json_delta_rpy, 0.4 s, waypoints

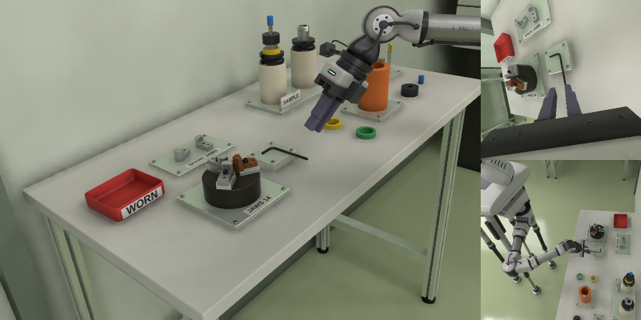R 669 35 87, 19 54 -82, 27 -83 -49, 17. Base. Camera -34 590 503, 77 -42 -48, -51 -86 -8

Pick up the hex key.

{"arm": {"position": {"x": 12.8, "y": 31.2, "z": -62.3}, "rotation": {"roll": 0.3, "pitch": 0.1, "yaw": -1.1}}, "base": {"forward": 0.0, "left": -0.1, "turn_left": 0.0}}
